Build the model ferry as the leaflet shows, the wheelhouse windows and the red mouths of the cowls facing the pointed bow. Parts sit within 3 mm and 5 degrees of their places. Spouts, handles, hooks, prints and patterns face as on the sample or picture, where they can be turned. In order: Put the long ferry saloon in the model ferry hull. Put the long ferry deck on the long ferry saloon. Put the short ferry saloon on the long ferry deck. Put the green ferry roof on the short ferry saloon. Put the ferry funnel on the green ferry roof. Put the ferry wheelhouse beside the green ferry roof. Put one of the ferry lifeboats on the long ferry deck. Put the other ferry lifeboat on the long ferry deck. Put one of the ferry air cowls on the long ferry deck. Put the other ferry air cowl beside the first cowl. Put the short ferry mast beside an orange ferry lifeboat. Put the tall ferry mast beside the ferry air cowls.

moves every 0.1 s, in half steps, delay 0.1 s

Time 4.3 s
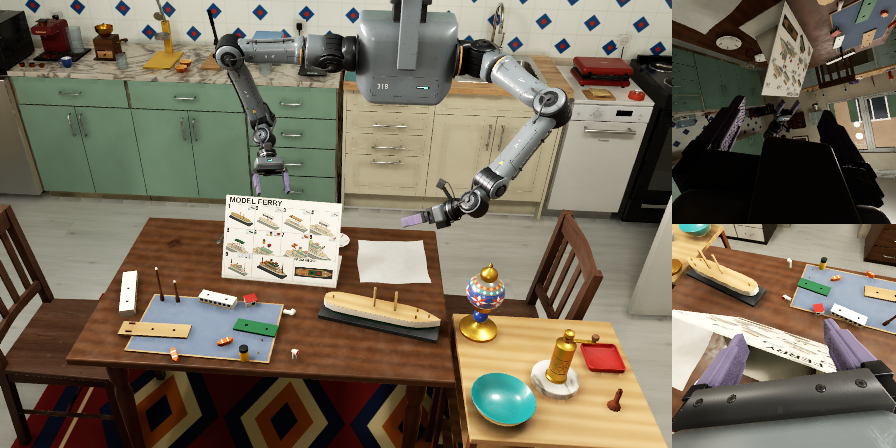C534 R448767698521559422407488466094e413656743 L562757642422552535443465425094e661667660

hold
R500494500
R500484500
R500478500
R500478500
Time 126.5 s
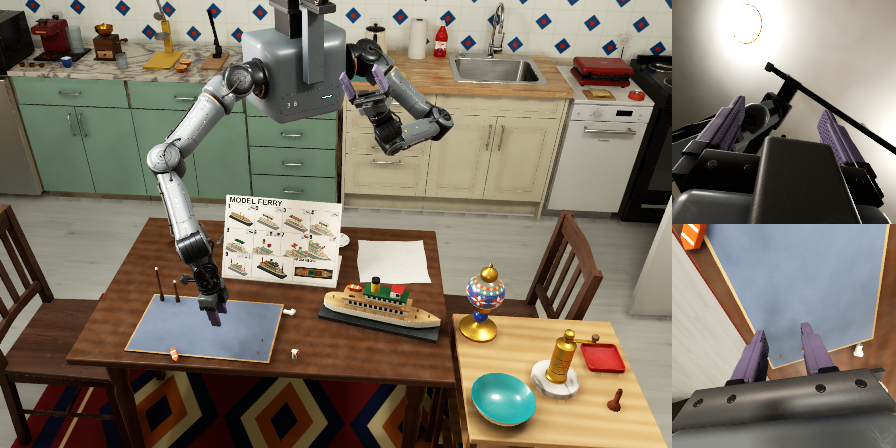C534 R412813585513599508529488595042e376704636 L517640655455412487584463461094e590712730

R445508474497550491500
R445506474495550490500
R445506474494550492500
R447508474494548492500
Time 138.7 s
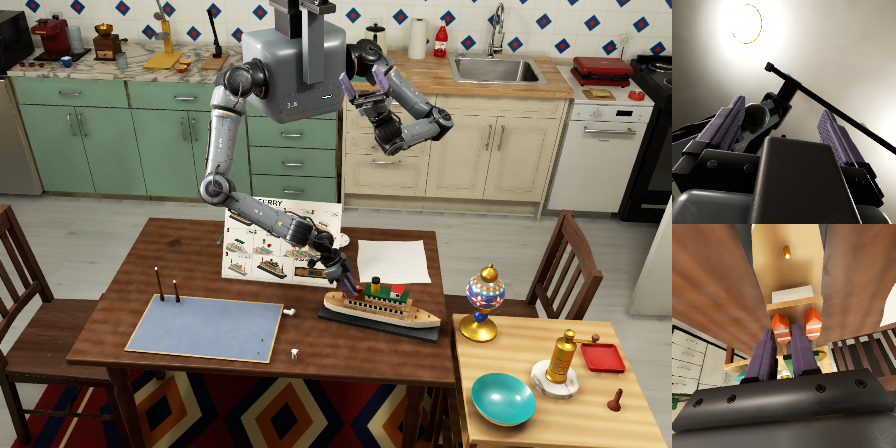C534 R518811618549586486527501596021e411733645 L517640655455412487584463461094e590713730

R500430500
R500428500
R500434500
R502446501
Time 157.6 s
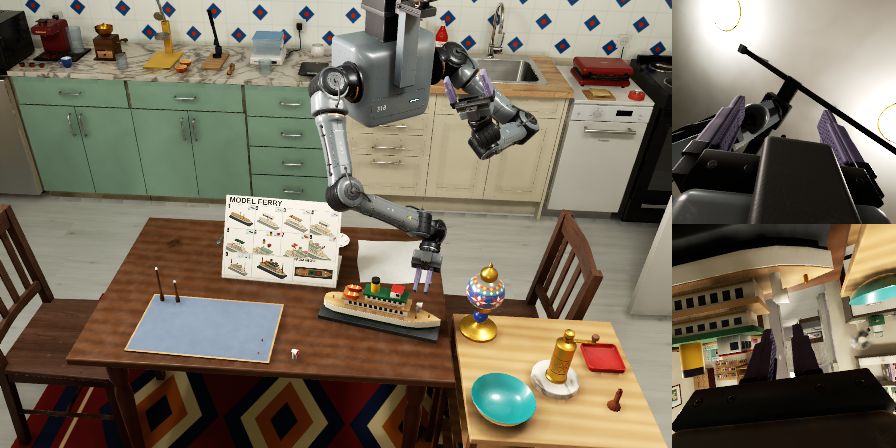C534 R570800612476554420596500471023e503729636 L590640651455412486584463461094e663713726

R414470466509506497500
R399492461512508496500
R398500458514508496500
R400504459514506496500
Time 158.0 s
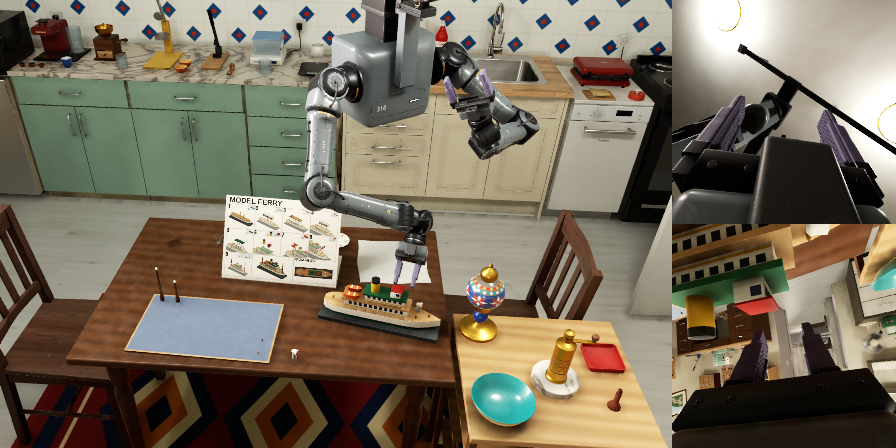C534 R551794604474562426594500467044e480726634 L590640651455412486584463461094e663713726

R401504461512506496500
R399504461512508496500
R400504459513508494500
R402504459513506494500
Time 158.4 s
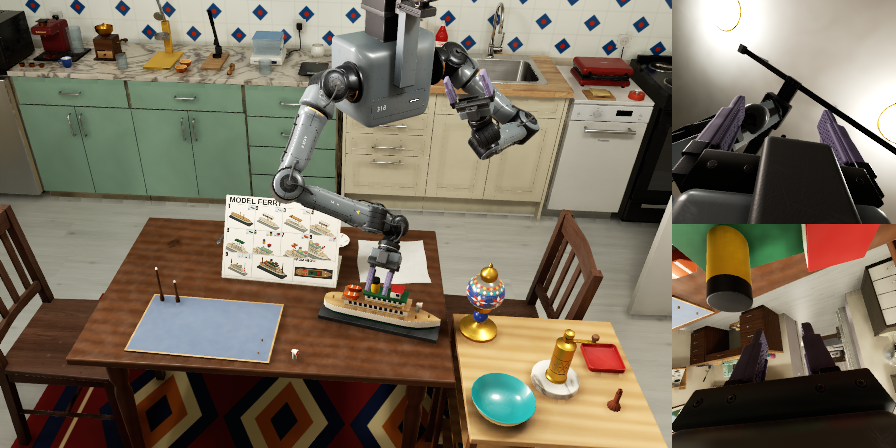C534 R529795595472570434592500462044e458721639 L590640651455412487584463461094e663713726

R401504461513506494500
R401504461513506494500e439496558
R402502459513508494500e454498552
R401500455513508494500e460500550
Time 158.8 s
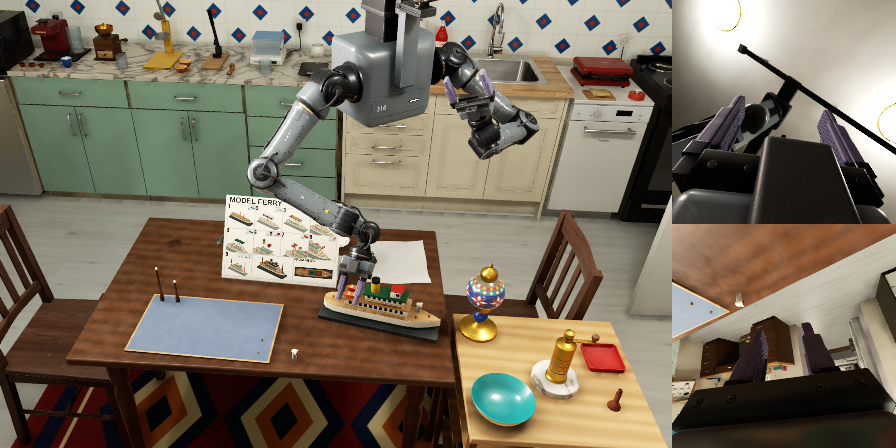C534 R507796587473578443591500458044e444720652 L590640651455412486584463461094e663713726

R400502459513508494500
R399502461510508495500
R404506460511508493500
R421532466511506493500
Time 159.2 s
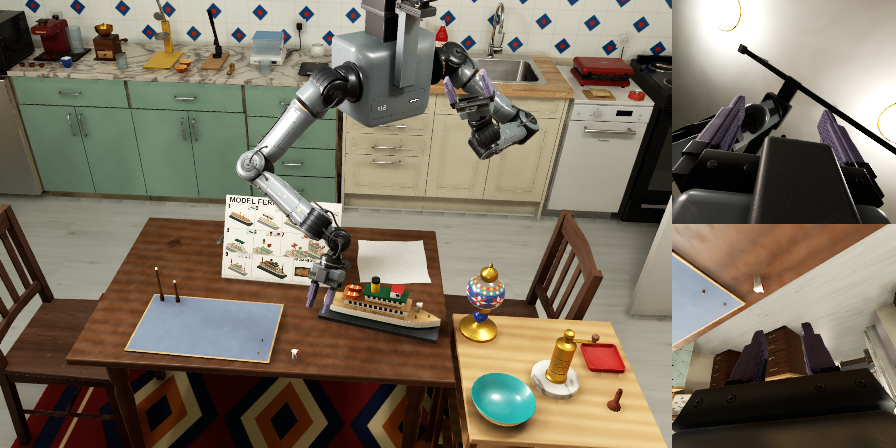C534 R482797577475585453588500452044e438719659 L590640651455412486584463461094e663713726

R440564476510506495500e502496488
R464578486507504498500e511502485
R482576490
R493570496
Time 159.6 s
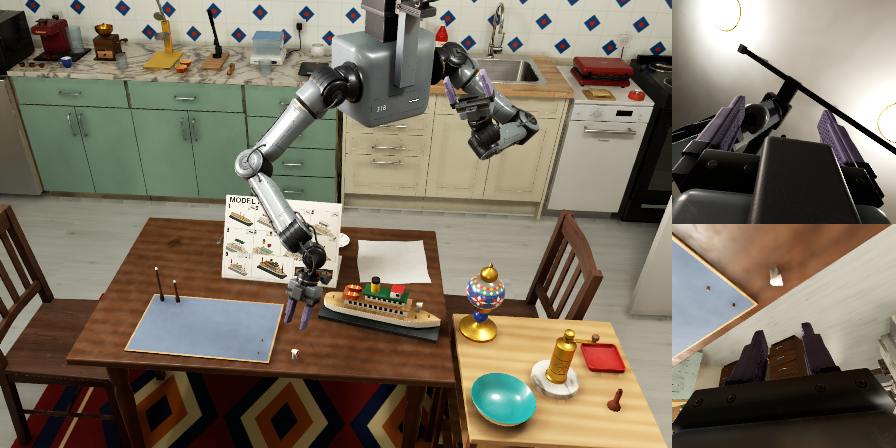C534 R473812573475588459586501449044e441720657 L590640651455411487584463461094e663713726

R496562499
R498550499
R500540500
R501528503
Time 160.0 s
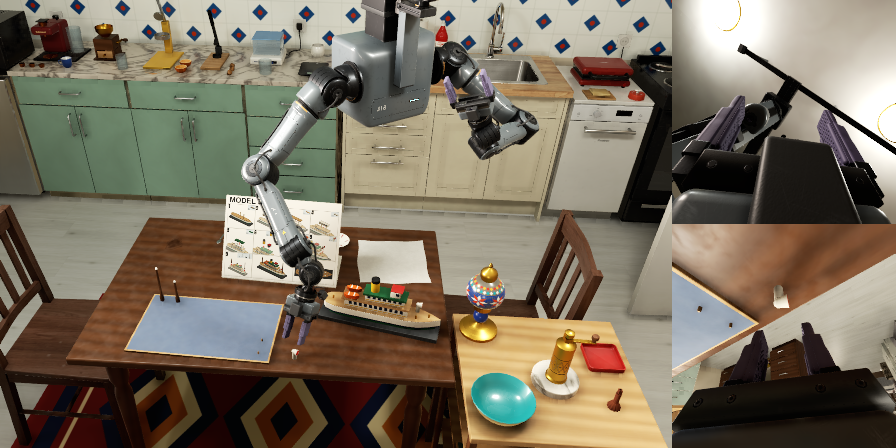C534 R472823572475588459586501449044e445724656 L590640651455411487584463461094e663713726

R502518501
hold
hold
hold
